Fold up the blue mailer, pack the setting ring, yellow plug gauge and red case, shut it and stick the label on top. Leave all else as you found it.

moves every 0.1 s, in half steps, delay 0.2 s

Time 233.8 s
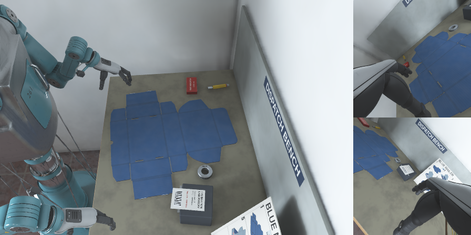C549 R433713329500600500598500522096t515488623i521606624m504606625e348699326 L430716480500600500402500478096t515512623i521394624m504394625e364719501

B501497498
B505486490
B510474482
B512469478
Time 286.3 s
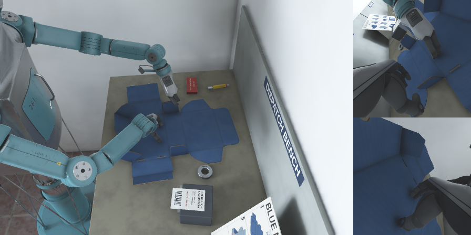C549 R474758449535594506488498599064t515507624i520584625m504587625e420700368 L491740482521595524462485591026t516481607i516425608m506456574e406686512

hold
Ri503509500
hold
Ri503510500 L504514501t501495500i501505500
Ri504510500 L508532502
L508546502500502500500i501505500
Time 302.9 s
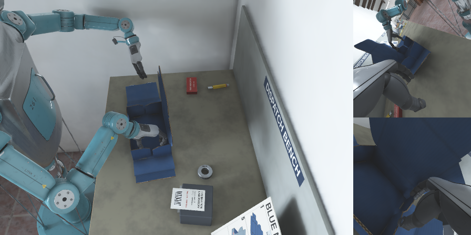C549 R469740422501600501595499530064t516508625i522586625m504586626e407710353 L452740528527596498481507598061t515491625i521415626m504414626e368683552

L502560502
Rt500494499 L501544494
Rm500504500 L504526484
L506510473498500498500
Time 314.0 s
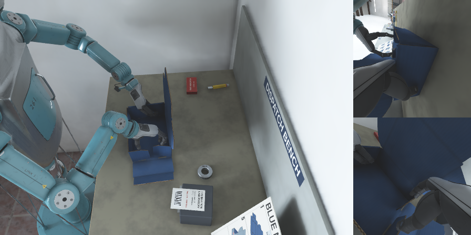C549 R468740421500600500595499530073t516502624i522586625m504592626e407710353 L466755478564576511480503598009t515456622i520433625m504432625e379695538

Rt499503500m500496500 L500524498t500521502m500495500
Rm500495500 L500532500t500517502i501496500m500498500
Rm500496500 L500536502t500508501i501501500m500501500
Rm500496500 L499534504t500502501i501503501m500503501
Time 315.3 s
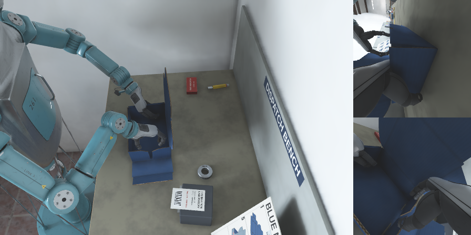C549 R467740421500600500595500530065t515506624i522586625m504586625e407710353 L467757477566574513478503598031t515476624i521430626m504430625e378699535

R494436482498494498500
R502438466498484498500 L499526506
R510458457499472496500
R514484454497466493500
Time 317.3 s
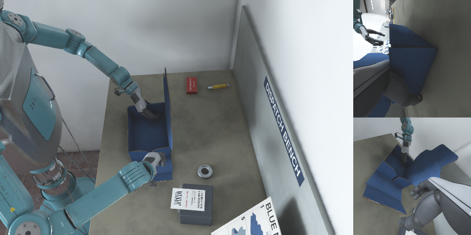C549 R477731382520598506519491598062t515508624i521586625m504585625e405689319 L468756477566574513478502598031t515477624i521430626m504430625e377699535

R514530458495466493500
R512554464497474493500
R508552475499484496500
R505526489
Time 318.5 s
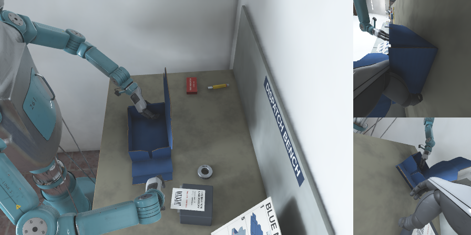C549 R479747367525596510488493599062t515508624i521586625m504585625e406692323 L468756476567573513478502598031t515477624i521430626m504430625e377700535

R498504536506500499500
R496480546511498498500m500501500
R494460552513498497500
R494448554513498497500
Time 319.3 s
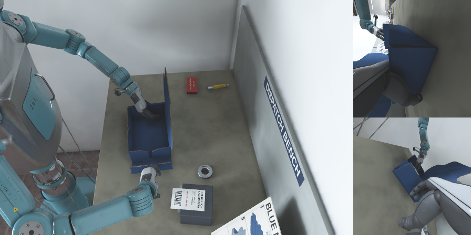C549 R475744381528594521489481598062t515508624i521586625m504585625e403695323 L468756476567573513478502598031t515477624i521430626m504430625e377699535

R499496522528498494500
R499498524530500494500
R497498530532500493500
R497498532534500493500m501502501 L500514502
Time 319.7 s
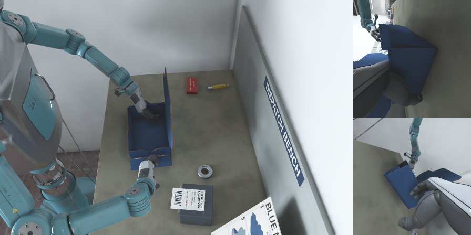C549 R475740388531587538487465593062t515508624i521586625m504585625e400698324 L468757476567573513478502598031t515477624i521430626m504430625e377700535

R497498532536502494500
R496500534536502496500
R498502536535500498500i501502500m500499499
R497504538533498499500m499499499
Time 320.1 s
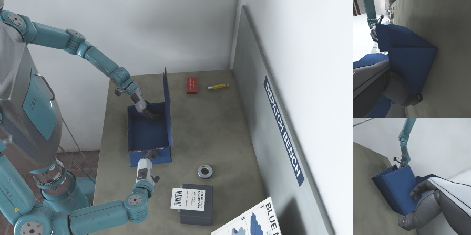C549 R474739395536573558485443581062t515508624i521584625m505587626e397705330 L468756476567573513478502598031t515477624i521430626m504430625e377699535

R497504540533496501500
R497504551531496501500i500503500e512518548
R495506567526496502500e511516552
R494506564510498502500e504512536
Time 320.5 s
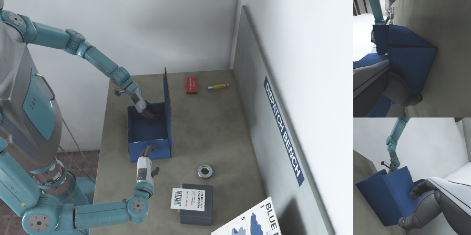C549 R473738403536556575484425564062t515508624i521584625m504586625e397711340 L468756476567573513478502598031t515477624i521430626m504430625e377700535

R491504547487500501500
R491504533473500500500
R491502529471500502500
R496502526470500504500
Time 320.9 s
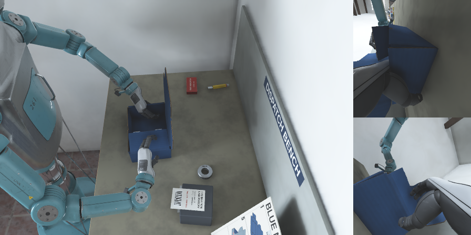C549 R472739415534551579484420558063t515508624i521587625m504586625e398714347 L468756476567573513478502598031t515477624i521430626m504430625e377700535

R500502518470498504500i501499500
R501504513472496506500i501499500
R502506511472496508500i501498500
R503506513472496508500
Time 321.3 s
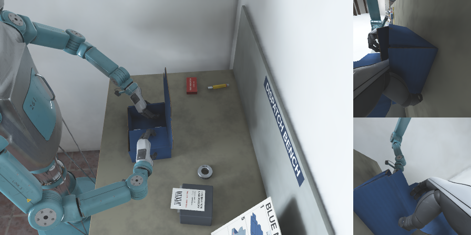C549 R471740420532567567485434574063t515508624i521587625m504586625e398712342 L468756476567573513478502598031t515477624i521430626m504430625e377700535

R503504513472496508500
R504506511472496508500i500499501
R504508509472498508500
R505508507474500508500
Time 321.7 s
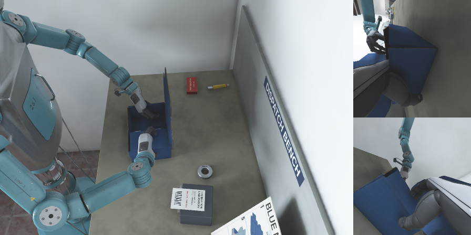C549 R471741422526581552486450585062t515508624i522585625m504586625e405707340 L468756476567573513478502598031t515477624i521430626m504430625e377700535

R505508507474500506500
R502508509474500506500
R502510509474500506500
R504510509474500508500i499500499e531476517
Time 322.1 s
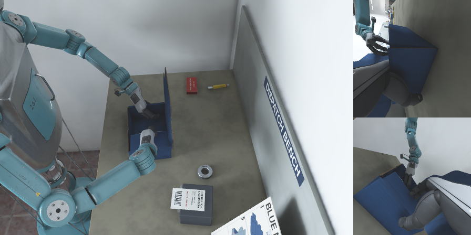C549 R471743423521591536488466593062t515508624i522585626m504586625e411702341 L468756476567573513478502598031t515477624i521430626m504430625e377700535

R505512507472502508500e532474520
R505512507470504506500
R503512507470504506500
R503510505479502503500
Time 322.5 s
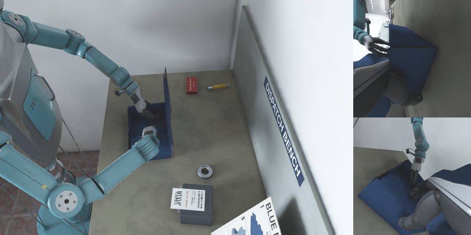C549 R471745424516597517489485598062t515508624i521585625m504586625e417697344 L468756476567573513478502598031t515477624i521430626m504430625e377700535

R503506503489500502500
R502502500
hold
hold
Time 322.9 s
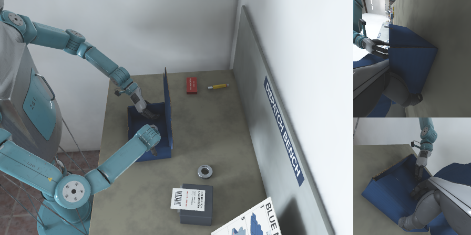C549 R471747424513599502491500600062t515508624i521585625m504586625e421694349 L468756476567573513478502598031t515477624i521430626m504430625e377700535

R502504500500500498500t500502500i501499500
R501510496502500490500t500507500i501493500m500494500
R502516492502500482500t500513500i500487500m500488500
R504518491503500476500t500512500m500488500
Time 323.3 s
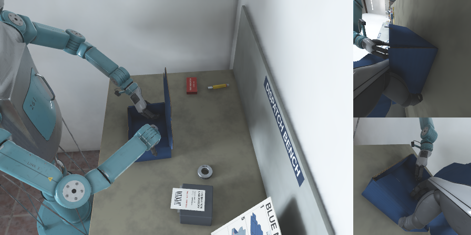C549 R472747424514599502491500600062t515508624i521585625m504586625e421694349 L468756476567573513478502598031t515477624i521430626m504430625e377700535

R506518493504500474500t500498500i500502500m500488500
R508520494504500474500t500505500i500499500m500502500
R508520494502500474500t500504500i500499500m500503500
R506520493502500474500
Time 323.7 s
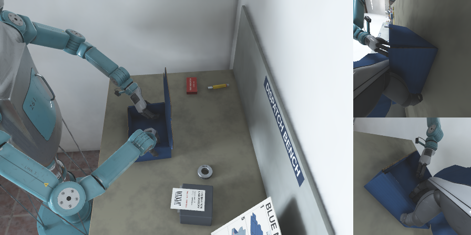C549 R472750423529596504491499600044t515517624i521577625m504574625e417697344 L468756476567573513478502598031t515477624i521430626m504430625e377700535

R505518495504500474500t500505499i500494499m500498499
R508520494503500476500t500505499i500494499m500496499
R508518492502500480500
R506510493501500488500i500496500
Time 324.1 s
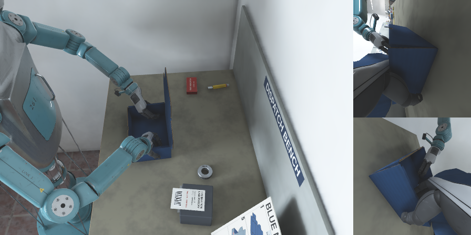C549 R474753422547588506491498600041t515521624i521577625m504576625e412700340 L468756476567573513478502598031t515477624i521430626m504430625e377700535

R503504495t500502500i500496500m500498500
R503502497t500503500i500495500
Rt500504500i500494500m500498500
Rt500505499i499494499m500497500
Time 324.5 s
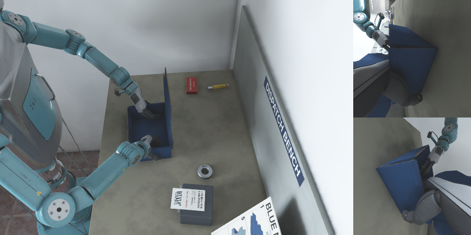C549 R475755420555583507491498600033t515525623i521574625m504573624e409702339 L468756476567573513478502598031t515477624i521430626m504430625e377700535

Rt500506499i499493499m500496500
Rt501506499i499492499m500496500 L502500500500500500500
Rt501507499i500492499m500497500
Rt501509498i500491498m500496499
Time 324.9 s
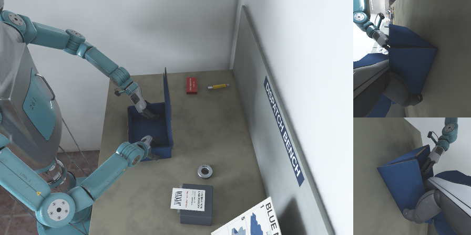C549 R475755420555583507491498600026t515529623i521571625m504569624e409702339 L468756476567573513478502598031t515477624i521430626m504430625e377700535

Rt501511497i500491498m500496499
Rt501512497i500490498m500496499
Rt501513497i500489498m500496499
Rt501514496i499489497m500495499
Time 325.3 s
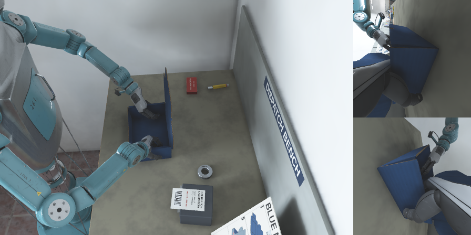C549 R475755420555583507491498600022t515530623i521568625m504567624e409702339 L468756476566574513478502598031t515477624i521430626m504430625e378700535

Rt501513496 L498504500
R498502502t500508498i500493499m500498500 L498510502501502496500
R498500502500500498500t500505499i500495499m500499500 L495516503501502494500
Rt500503499i500497499m501500500 L495518505501502496500
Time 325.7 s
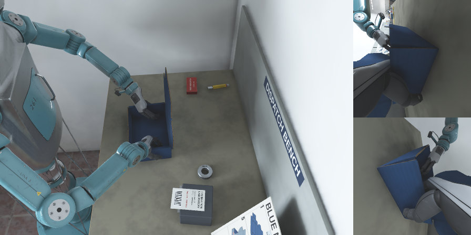C549 R475755420555583507491498600021t515530623i521567625m504565625e409702339 L468756476567573513478502598031t515477624i521430626m504430625e377700535

Rt500502500
Rt500501500i500498500
Rt500501500
Rt500503499
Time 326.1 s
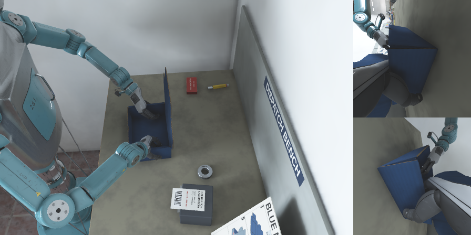C549 R475755420556583507491498600023t515529624i521568625m504566625e409702338 L468757476567573512479503598031t515477624i521430626m504430625e378699535

Rt501515496i500490498m500496499
Rt503527490i499482494m500492497
Rt503527490i499482494m500492497
R500502500t503528489i499480493m500491497
R500500498502500500500t503528488m500491497 L497516505
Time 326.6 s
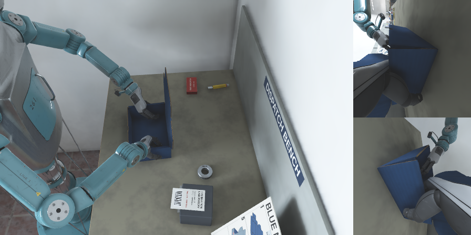C549 R475755420556583507491498600020t515531624i521566625m504565625e409702338 L468757476567573512479503598031t515477624i521430626m504430625e378699535

R501500496504498501500t503529488i500480493m500491497
R501498496506496501500t504529487i500481493m500491497
R501498496506496501500
R500498498506496501500t504527487i499483493m500491497
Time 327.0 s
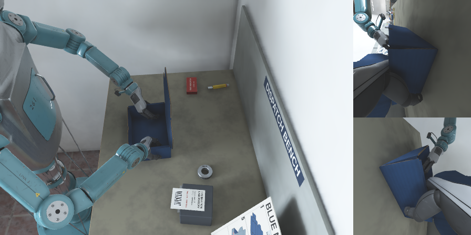C549 R475755419555583509490496599010t515536622i521561624m504561624e409701337 L468757476567574512479503598031t515477624i521430626m504430625e378699535

R500498498506496501500t504526488i498484494m500491497
R501498496506496499500t504527487i498483493m501490496
R501498496504496499500t503522491i499486495m501491497
R503500497t503521491i500485494
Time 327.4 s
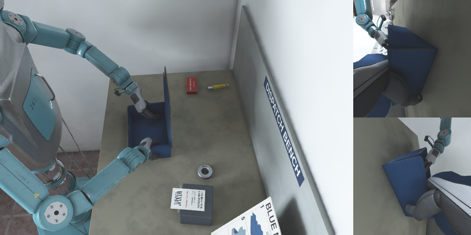C549 R475754418554583514487492599004t515540621i521558624m504559624e409700336 L467757476567573512479503598031t515477624i521430626m504430625e377699535

R502500498502500500500t503520491m500490496
Rt503518492i499485494
R502500498
Rt503520490i499484493
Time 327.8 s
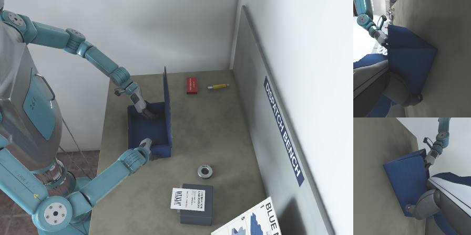C549 R475754418555582517486490598004t515541622i521559625m504560625e409700335 L467757476567573512479503598031t515477624i521430626m504430625e377699535

Rt502518492i498486495m501491496
R502502500495504495500t501507497i499495498m500497498
R503504503492506488500t500499500i500501500m500501500
R503506503491508484500t500499500
R505506503492508482500t500498500i500501500m500501500
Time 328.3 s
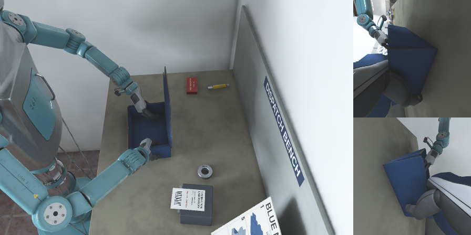C549 R475754418556582515486491599004t516541622i521559625m504560625e408700335 L467757476567573512479503598031t515477624i521430626m504430625e377699535

R505510503496506483500t500498500i500502500m500502500
R503512503499502485500t500493501i500505500m500505500
R502518502500500492500t500488502i500510500m500509500
R500526502t500488502i499508500m500506500
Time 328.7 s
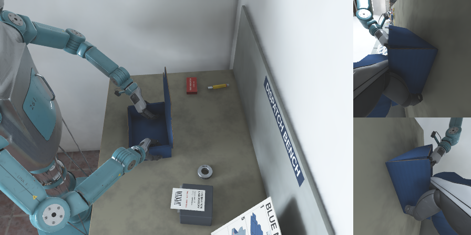C549 R476755418566575508491497600009t516538622i522562625m504563625e405704336 L467757476567573512479503598031t515477624i521430626m504430625e377699535

R498532502498500498500i499503500
R498534500
R498534498t500498500
hold
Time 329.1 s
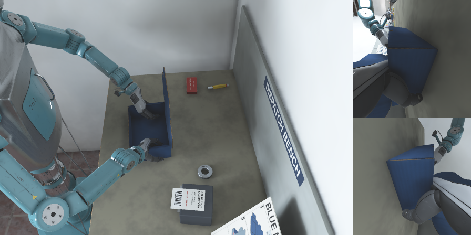C549 R477756419568573509491496600029t515526624i521571625m504570625e404705337 L467757476567573512479503598031t515477624i521430626m504430625e378699535

hold
Rt500499500
R501528494t500496500i500503500m500502500 L501514504t500502500i500497500m500498500
R502514492t500491500i500509500m500508500 L505502503501506496500t500508500i500492500m500492500
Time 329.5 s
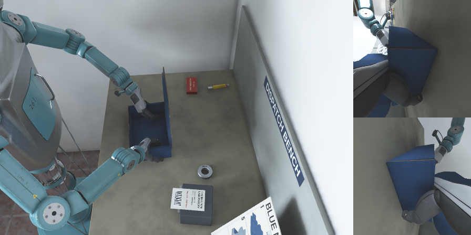C549 R476756420567574509491497600031t515524624i521570625m504570625e405705338 L467757476567573512479503598031t515477624i521430626m504430625e378699535

R500498490499498496500t500486500i500514500m500513500 L512486501500512498500t500513500i500487500m500487500
R496478491500500502500t500483500i500516500m500516500 L506468499499510506500t500513500i500487500m500487500
R487460493500500510500t500483500i500516500m500516500 L492452498496506520500m500492500
R477448495498498520500 L474440496495504530500
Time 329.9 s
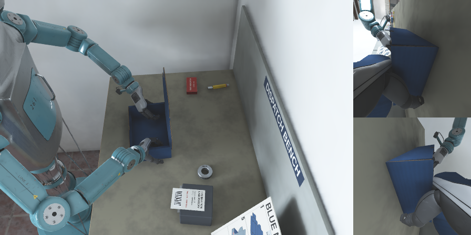C549 R476756418566575507491498600052t515514624i521581625m504580625e405705337 L469755476566574510483502599051t515486624i521420626m504420625e380696536

R470442495495498530500 L469432499496502534500
R468428495496500536500t500498500 L469420503496500536500
R467416491496502536500 L473412512494498536500
R479424477501510531500 L493430541493492529500
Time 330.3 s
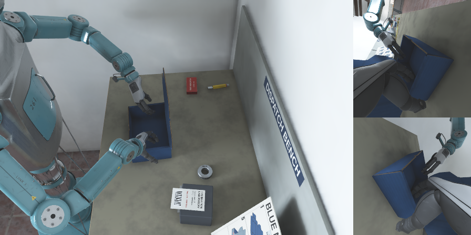C549 R471745417552585506491498600079t515500624i521594625m504593625e408700333 L463742476549587506485501599062t515492624i521414626m504415625e384686541

R492444461504520526500 L516460575494486519500
R507468452508528518500 L532482595495482511500
R515484450510534510500 L539490599496480509500
R518494447511536507500 L541492601498480508500
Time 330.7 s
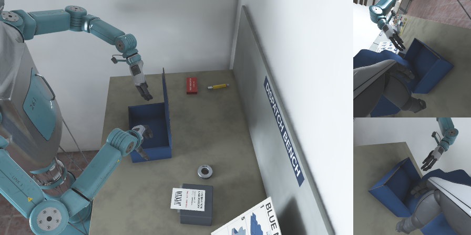C549 R467730411534594504502496600079t515499624i521594625m504594625e411693329 L462730487532595505478502597062t515492624i521414626m504415625e385677546

R519498445511534505500 L539494599499480506500
R518498447511534505500 L539494599499480506500e508486500
R518498447509536504500 L539496599499480506500e515486495
R520496447509536504500 L539494601499480506500e521488490
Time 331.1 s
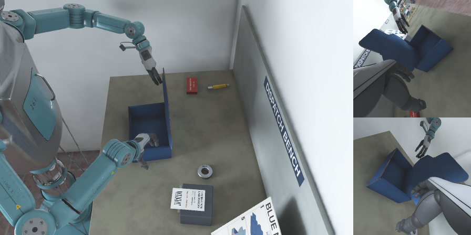C549 R470729400530595503527488595079t515499624i521594625m504594625e406691322 L470729508526596507463503593062t515492624i521414626m504415625e384675548

R520496447511534505500 L539496601499480506500
R518496447511534505500 L539494599499478506500
R518498449509534506500 L538496595499480506500
R512498466505522503500 L525496563499486504500
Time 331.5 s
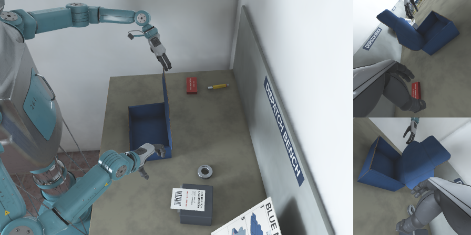C549 R474728389527596504551482584079t515499624i521594625m504594625e400689316 L479728530520597509450502587062t515492624i521414626m504415625e389673545

R505500485 L509500525
R500500498500502500500
L500500502
hold
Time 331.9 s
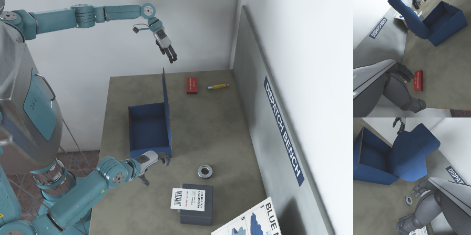C549 R476728382526597503562481576079t515499624i521594625m504594625e397688313 L483727540517598509443502582062t515492624i521414626m504415625e396670540

hold
hold
Re500504498 L500498500e502502502
R500498500e503510497 Le498506508
Re505514495 Le497512514
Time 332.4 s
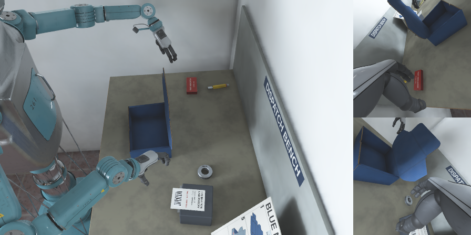C549 R476728383526597503563481575079t515499624i521594625m504594625e397688313 L483727540517598510443502582062t515492624i521414626m504415625e396670540

Re508518494 Le495518515
Re508520492 L500498500e494522517
Re510522492 Le496524518
Re510524492 Le496524518
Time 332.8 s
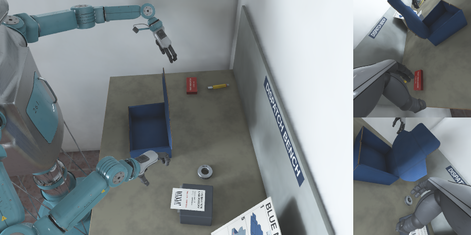C549 R476728383526597503563481575079t515499624i521594625m504594625e398691312 L483727540517598510443502582062t515492624i521414626m504415625e395673542

Re512524492 Le496524516
Re512524492 Le498524516
Re512526494 Le499526514
Re512526494 Le499524514
